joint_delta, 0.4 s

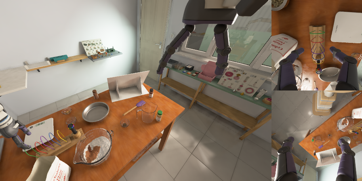R joints 166 -8 -141 75 -65 87 64, 335 -123 614, 0 0 -100, 0 100 0, 126, tips 0 -74 146, 0 74 147. L joints 104 70 -125 75 -68 12 -43, 341 575 199, 1 -3 -100, 75 66 -1, 74, tips 0 46 146, 0 -45 147. Torso joints 744. Base. Head 1 38. Camera 101 7 726, 79 2 -62, 3 -100 0

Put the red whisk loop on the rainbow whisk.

R500499500500500501500500i500500500 L460499524489520493500501t500500500i500500500 B500500500
